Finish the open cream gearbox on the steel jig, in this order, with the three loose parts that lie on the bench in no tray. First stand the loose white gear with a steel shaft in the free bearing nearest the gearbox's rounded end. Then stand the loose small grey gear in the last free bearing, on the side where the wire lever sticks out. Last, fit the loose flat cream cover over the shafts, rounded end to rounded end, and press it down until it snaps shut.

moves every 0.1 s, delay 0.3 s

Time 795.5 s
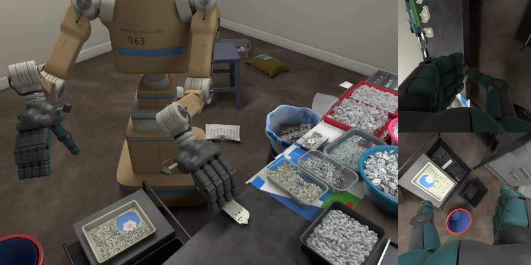C539 R391670426522587457475462411156t500404681i543593684m514593684r486593684l457593684e357659519 L518678395551566445455575548007t500520680i543487684m514487684r486487684l457487684e504658509

hold
L501500502
L500499502
L500497502
L501496502
L501495501t500497499i500502499m500502499r500502499l500502499
L501494501t500496499i500502499m500502499r500502499l500502499
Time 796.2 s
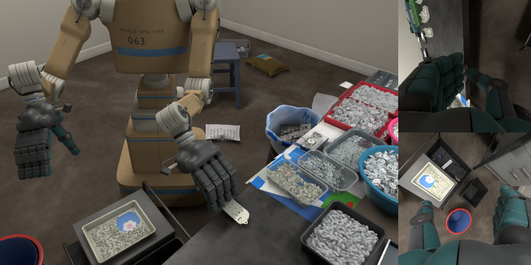C539 R391670426522587457475462411156t500404681i543593684m514593684r486593684l457593684e357659519 L518678395551566445455575548005t500518679i543487684m514487684r486487684l457487684e504658509

L501493501
L501493501t500495499i500502499m500502499r500502499l500502499
L500492501t500495498i500503499m500503499r500503499l500503499
L501491501t500494498
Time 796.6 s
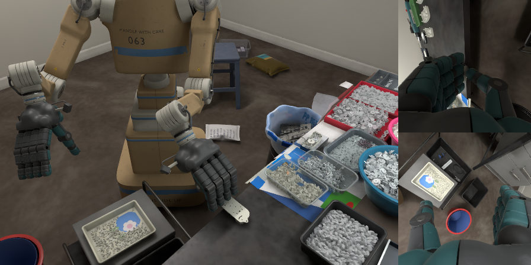C539 R391670426522587457475462411156t500404681i543593684m514593684r486593684l457593684e357659519 L518677395551567445455575549002t500517679i543489683m514489683r486489683l457489683e504658509

L501490501
L501491502t500494498i500503499l500503499
L501494502r500503499
L501497501m500503499
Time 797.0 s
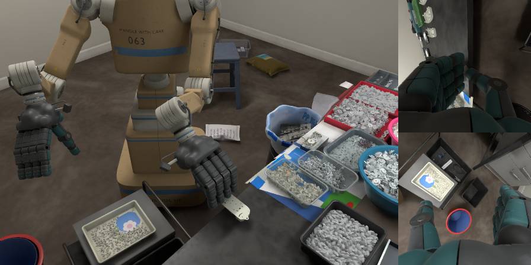C539 R391670426522587457475462411156t500404681i543593684m514593684r486593684l457593684e356659519 L518674395551567445455575549001t500516679i543489683m514489683r486489683l457489683e504657508

hold
hold
L506490505500505500500
L512482509500510501500
L519477513501514502500
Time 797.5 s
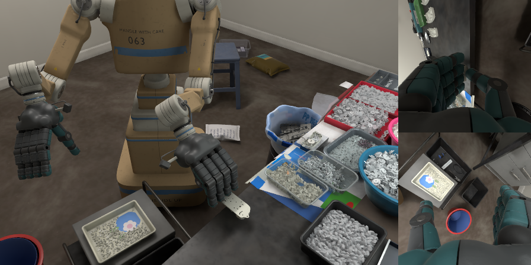C539 R391670426522587457475462411156t500404681i543593684m514593684r486593684l457593684e356659519 L518672395551567445455574549001t500516679i543489683m514489683r486489683l457489683e504657508

L524475516501517501500
L529479519501518501500
L532486521501518501500
L534490522501519500500
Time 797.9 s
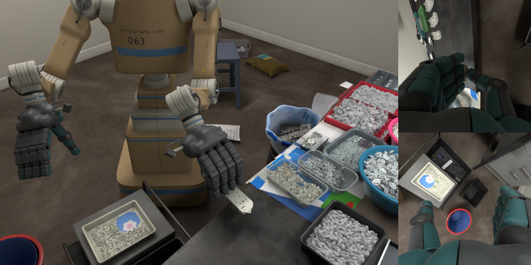C539 R391670426522587457475462411156t500404681i543593684m514593684r486593684l457593684e356659519 L521668397544567441459574553001t500516679i543489683m514489683r486489683l457489683e512660510

L535492523500519500500
L536493524500519501500
L535493524501519501500
L535493524501519500500
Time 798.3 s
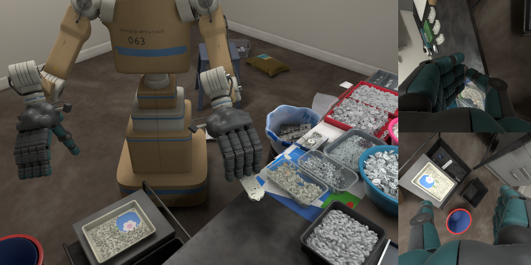C539 R391670426522587457475462411156t500404681i543593684m514593684r486593684l457593684e356659519 L535660407524568431477573564001t500516679i543489683m514489683r486489683l457489683e536663518

L535493524500519500500
L535493524500519501500
L535493524500519501500
L535492524500519501500
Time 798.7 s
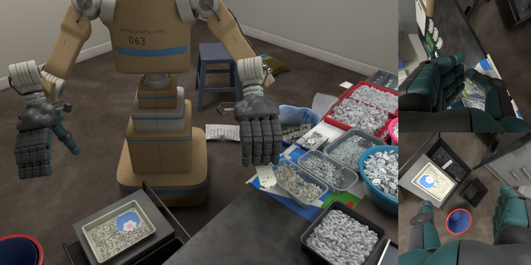C539 R392670426522587457475462411156t500404681i543593684m514593684r486593684l457593684e356659519 L550658416504568427496573568001t500516679i543489683m514489683r486489683l457489683e568654533

L536492525500518501500
L537493526500517500500
L538495528500516500500
L538497531500514500500
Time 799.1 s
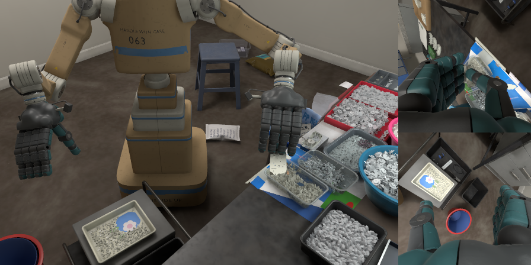C539 R392670426522587457475462411156t500404681i543593684m514593684r486593684l457593684e356659519 L562656425486568429513573567001t500516679i543489683m514489683r486489683l457489683e592633552

L539498533500512500500
L539499534500512500500
L539499534500512500500
L538499534501512500500
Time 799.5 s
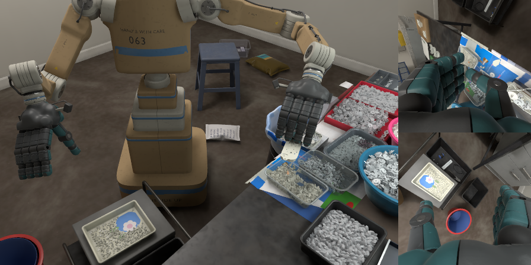C539 R392670426522587457475462411156t500404681i543593684m514593684r486593684l457593684e356659519 L580655438466568435531573561001t500516679i543489683m514489683r486489683l457489683e600612565

L538500534501512500500
L534507533500510500500
L527515531500507500500
L518520525
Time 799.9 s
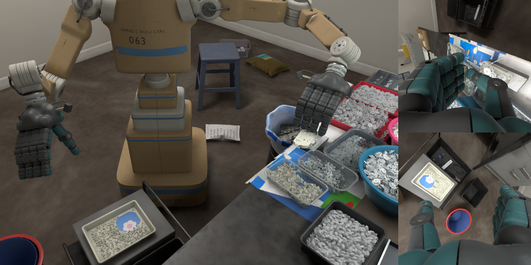C539 R392670426522587457475462411156t500404681i543593684m514593684r486593684l457593684e356659519 L597655452455568442541573554001t500516679i543489683m514489683r486489683l457489683e601603570

L511519518501501500500
L505511511
hold
hold
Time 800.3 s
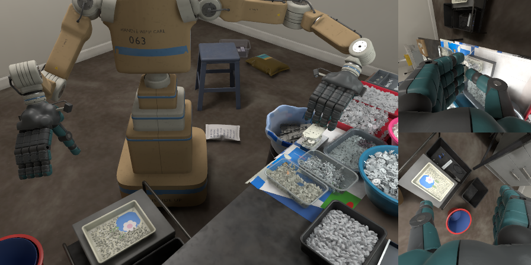C539 R392670426522587457475462411156t500404681i543593684m514593684r486593684l457593684e356659519 L609661464449568447547574549001t500516679i543489683m514489683r486489683l457489683e601606571

hold
hold
hold
hold
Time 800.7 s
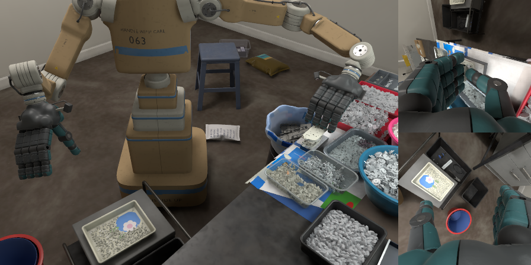C539 R392670426522587457475462411156t500404681i543593684m514593684r486593684l457593684e356659519 L611665466449568448547573549001t500516679i543489683m514489683r486489683l457489683e601608571

hold
hold
L498500502
L497501502
L497500502
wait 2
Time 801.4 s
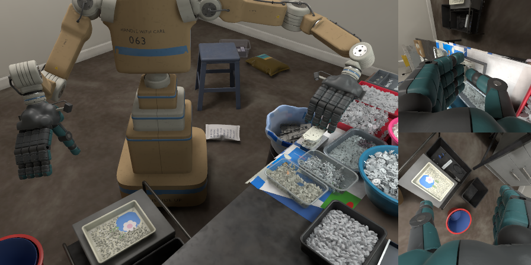C539 R392670426522587457475462411156t500404681i543593684m514593684r486593684l457593684e356659519 L611665466449568448547573549001t500516679i543489683m514489683r486489683l457489683e601608571

L499498503
L500499503
hold
L499499502
L498499502
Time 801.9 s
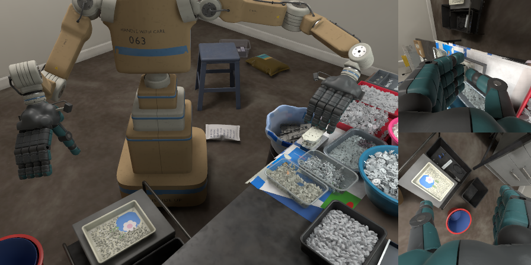C539 R392670426522587457475462411156t500404681i543593684m514593684r486593684l457593684e356659519 L611666466449568448547573549001t500516679i543489683m514489683r486489683l457489683e601608572

L498499502
L499499502
L499499502
hold
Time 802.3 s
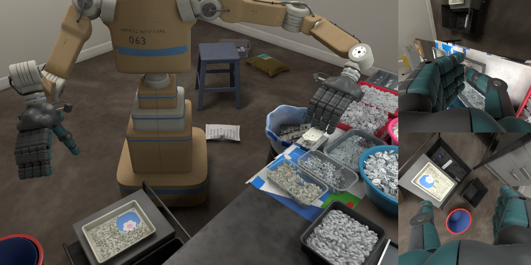C539 R392670426522587457475462411156t500404681i543593684m514593684r486593684l457593684e356659519 L611666466449568448547573549001t500516679i543489683m514489683r486489683l457489683e601609571

hold
hold
L498498501
L497498500
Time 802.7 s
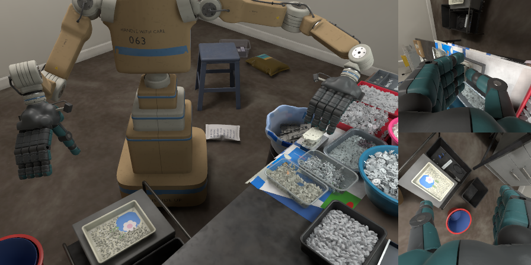C539 R392670426522587457475462411156t500404681i543593684m514593684r486593684l457593684e356659519 L611667466449568448547573549001t500516679i543489683m514489683r486489683l457489683e601609571

hold
L499498501
hold
L500497502
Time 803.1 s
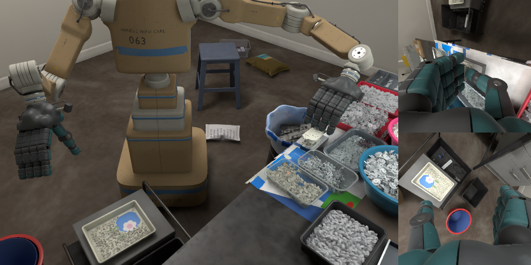C539 R392670426522587457475462411156t500404681i543593684m514593684r486593684l457593684e356659519 L610667466449568448547573549001t500516679i543489683m514489683r486489683l457489683e601609571

hold
L499498503
L499498503
L499498503
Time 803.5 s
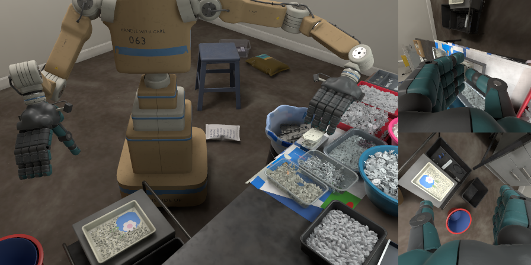C539 R392670426522587457475462411156t500404681i543593684m514593684r486593684l457593684e356659519 L611667466449568448547573549001t500516679i543489683m514489683r486489683l457489683e601610571

L498498503
Lt500493497
L498497503
L498497503
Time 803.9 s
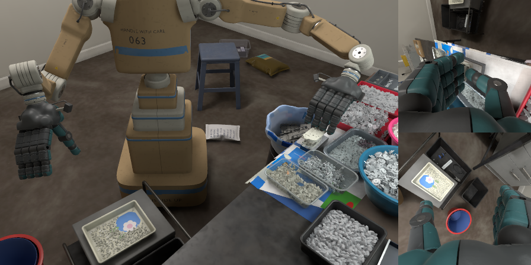C539 R392670426522587457475462411156t500404681i543593684m514593684r486593684l457593684e356659519 L611667466449568448547573549001t500516679i543489683m514489683r486489683l457489683e601609571

L497498502
L497498501
hold
L498497500
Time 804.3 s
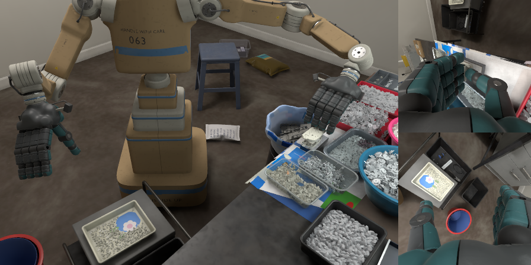C539 R392670426522587457475462411156t500404681i543593684m514593684r486593684l457593684e356659519 L611667467449568448547573549001t500515679i543489683m514489683r486489683l457489683e601609572

hold
L499497501
L500497501
L500497501
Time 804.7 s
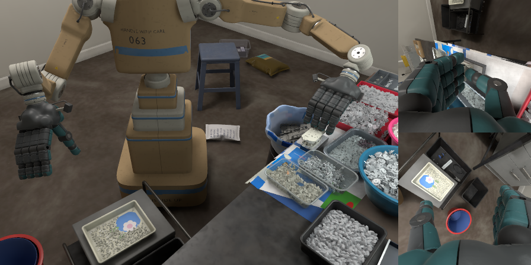C539 R392670426522587457475462411156t500404681i543593684m514593684r486593684l457593684e356659519 L610667466449568448547573549000t500515679i543489683m514489683r486489683l457489683e601609572

L500498501
L500498502
L500498503
hold
